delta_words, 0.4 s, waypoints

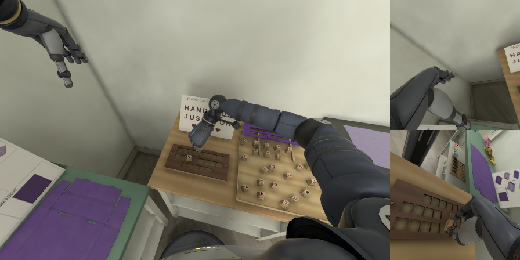R 22 578 379, -8 99 15, -59 7 -80, 4, tips 15 34 124, 15 62 125, 6 45 62, -10 42 56, -22 42 51. L -300 191 357, 0 100 0, 21 0 -98, 96, tips 15 12 123, 21 -106 124, 4 -106 125, -13 -107 122, -28 -104 102. Base. Camera 665, 0 77 64, 100 0 0

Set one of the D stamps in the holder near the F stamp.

R left 66 down 20 away 20 tipaway 3 ccw 22 tipleft 3 close 4t502515495i503485495m500500500r500499501l501499501 L left 1 away 1 tipaway 0 B500500500
